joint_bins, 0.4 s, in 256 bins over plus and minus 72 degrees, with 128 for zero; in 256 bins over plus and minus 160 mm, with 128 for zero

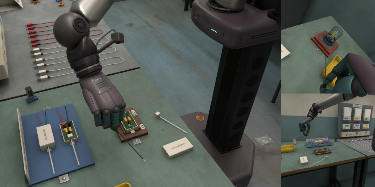R joints 1 74 56 54 -18 62 -78, 601 328 142, 0 0 -100, -28 96 0, 1, tips 14 34 125, 16 55 126, 6 44 69, -10 41 61, -22 40 55. Torso joints 730. Base. Camera 720 787 615, -30 -72 -63, -92 38 0

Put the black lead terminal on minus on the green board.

130 91 104 171 136 76 194 0 128 128 128 128 128 128 128 128 128 128 128 128 128 128 128 128 128 128 128
